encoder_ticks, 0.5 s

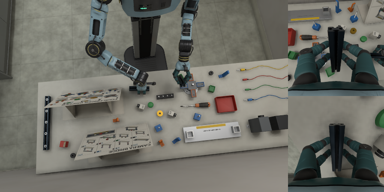R joints 44 27 -79 82 51 -74 66, 431 -106 28, 0 0 -100, 99 -15 0, 23, tips 19 -17 130, 19 21 131, -19 21 131, -19 -18 131. L joints -14 6 -18 126 -7 -66 101, 464 138 180, 70 -11 -71, -15 -99 0, 23, tips 19 18 130, 19 -21 130, -19 -20 131, -19 19 131. Torso joints 841. Base. Camera 795 -156 1315, -23 4 -97, 15 99 1
2553,2354,1145,2983,2625,1206,2799,23,19,-17,130,19,21,131,-19,21,131,-19,-18,131,1884,2121,1846,3481,1974,1300,3200,23,19,18,130,19,-21,130,-19,-20,131,-19,19,131,841,0,0,2048

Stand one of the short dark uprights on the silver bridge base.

2583,2454,1215,3192,2591,1134,3013,8,19,14,112,19,-25,99,-19,-24,100,-19,25,100,1884,2121,1846,3483,1973,1298,3200,8,19,-10,116,19,23,100,-19,25,97,-19,-25,101,841,0,0,2048
